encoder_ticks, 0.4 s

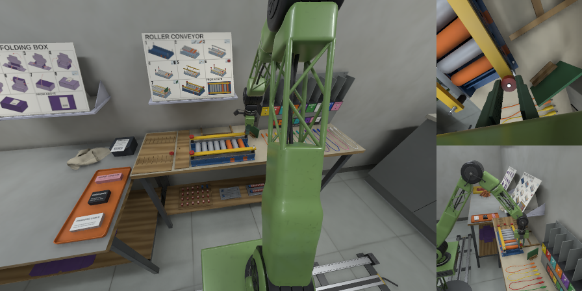R joints 9 29 115 -1 36 97, 732 -107 75, 0 -1 -100, 96 -26 0, 25. Torso joints 553. Base. Camera 23 182 627, 74 -11 -66, -15 -99 0
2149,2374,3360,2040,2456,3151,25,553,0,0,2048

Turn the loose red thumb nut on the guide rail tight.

2148,2374,3361,2042,2458,3513,16,553,0,0,2048
